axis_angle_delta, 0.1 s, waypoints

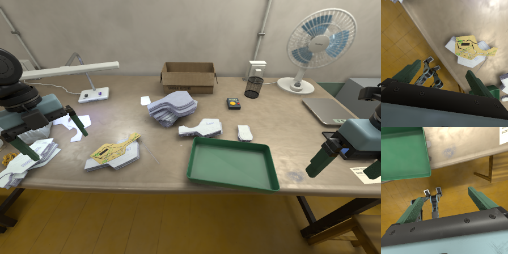R 403 -303 200, 0 0 -100, 0 -100 0, 110. L 495 367 160, -6 -12 -99, 71 -71 4, 110. Camera 223 2 481, 73 2 -68, 3 -100 0

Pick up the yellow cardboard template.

right position: 0.0 0.0 0.0
left position: 2.6 -1.7 -2.6; rotation: -0.10 0.11 0.99 13.1
